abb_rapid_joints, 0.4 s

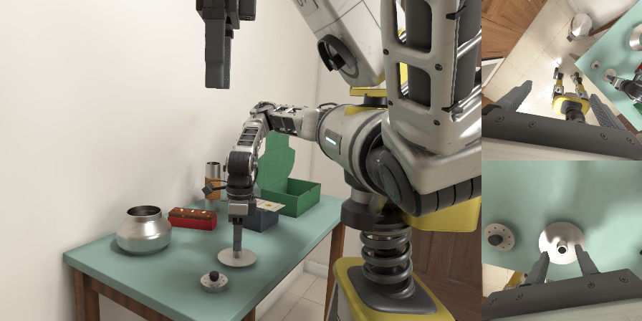R joints 95 61 -120 137 -108 71 -101, 281 -210 55, 0 0 -100, 0 -100 0, 50. L joints 156 37 -111 101 144 -103 60, 305 153 454, 0 0 -100, 0 -100 0, 110. Torso joints 484. Base. Camera 264 613 440, 2 -98 -20, -100 -3 3
T_ROB_R: MoveAbsJ [95.1,60.6,-120.0,137.5,-107.7,71.0,-100.7], vmax, fine, tool0;
T_ROB_R: g_MoveTo 49.8;
T_ROB_L: MoveAbsJ [156.2,37.1,-111.1,100.9,143.8,-103.0,60.1], vmax, fine, tool0;
T_ROB_L: g_MoveTo 110.0;
Set_torso [484.5];
Set_base [0.0,0.0,0.0];

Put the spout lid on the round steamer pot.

T_ROB_R: MoveAbsJ [92.2,58.8,-123.4,134.9,-112.4,67.3,-99.6], vmax, fine, tool0;
Set_base [-0.1,-0.1,0.0];
